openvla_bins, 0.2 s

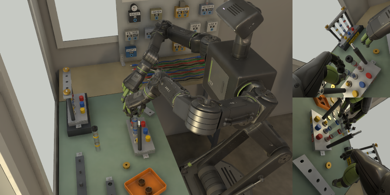R -78 -4 1386, -29 65 70, -53 50 -68, 79, tips 15 2 125, 23 95 126, 6 96 125, -10 40 66, -21 39 59. L -49 71 1203, -4 78 62, 99 10 -6, 16, tips 15 -30 124, 24 -62 125, 5 -61 124, -10 -43 56, -22 -42 51. Base. Camera 959, 0 -78 -63

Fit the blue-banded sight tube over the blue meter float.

133 129 136 120 142 127 170 128 129 128 128 120 128 128 120 128 128 128 128 128 128 128 128 128 128 128 129 128 60 128 131 128 127 124 128 128 125 128 128 128 128 128 128 128 128 128 128
